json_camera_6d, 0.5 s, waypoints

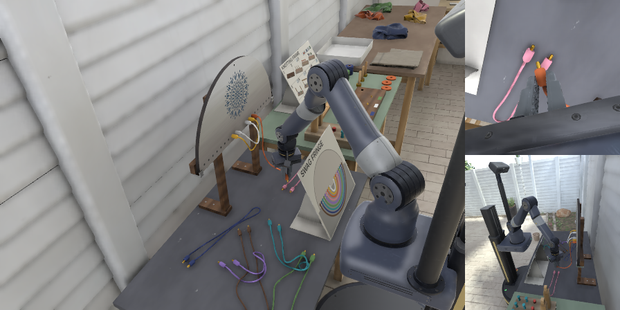R 226 83 1510, 9 76 65, -97 20 -11, 14. Base. Camera 1040, -10 -81 -57
{"arm": {"position": [0.226, 0.083, 1.510], "rotation": [0.214, 0.621, -0.754, -0.973, 0.205, -0.107], "gripper": 0.014}, "base": [0.000, 0.000, 0.000]}

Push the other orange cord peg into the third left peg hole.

{"arm": {"position": [0.171, 0.050, 1.435], "rotation": [-0.365, 0.608, -0.705, -0.931, -0.233, 0.281], "gripper": 0.000}, "base": [0.000, 0.000, 0.000]}
